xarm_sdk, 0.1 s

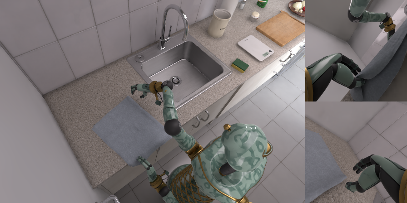R 142 -563 994, 20 -28 -94, 54 -77 34, 36, tips 13 15 104, 18 64 105, 4 64 105. L 318 -283 908, 18 -98 -9, -2 9 -100, 17, tips 13 -21 105, 18 -52 106, 4 -51 105. Camera 453 -81 1867, -35 -39 -85, -80 60 5
right.set_servo_cartesian([142.0, -562.5, 993.9, 160.2, -0.1, 35.3])
right.set_gripper_position(380)
right.move_thumb(12.8, 15.2, 104.4)
right.move_index(17.8, 63.8, 105.2)
right.move_middle(3.6, 63.9, 105.2)
left.set_servo_cartesian([318.4, -283.2, 908.5, -95.3, 0.0, -169.8])
left.set_gripper_position(183)
left.move_thumb(13.2, -21.4, 104.9)
left.move_index(17.5, -51.9, 105.6)
left.move_middle(3.8, -50.8, 105.4)

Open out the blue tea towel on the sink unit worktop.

right.set_servo_cartesian([141.9, -562.6, 993.8, 160.2, -0.1, 35.3])
right.move_thumb(12.9, 14.7, 104.5)
right.move_index(17.7, 63.8, 105.3)
right.move_middle(3.6, 64.1, 105.2)
left.set_servo_cartesian([318.4, -283.4, 906.7, -95.3, 0.0, -169.8])
left.set_gripper_position(77)
left.move_thumb(12.2, -27.4, 104.9)
left.move_index(17.5, -45.9, 105.6)
left.move_middle(3.8, -45.8, 105.4)
